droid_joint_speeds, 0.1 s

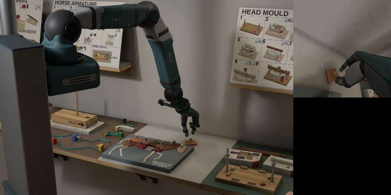R joints -8 83 81 -20 0, 644 96 61, 0 0 -100, 99 13 0, 11, tips 15 29 124, 15 65 126, 7 44 74. Torso joints 968. Camera -473 -1338 820, 50 80 -31, 84 -54 -2

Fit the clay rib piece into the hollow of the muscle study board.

[0.01, 0.04, -0.05, 0.02, -0.01, 0.89, 0.000, 0.000, 0.000, 0.000, 0.000, 0.000, 0.000, 0.000, 0.000, 0.000]
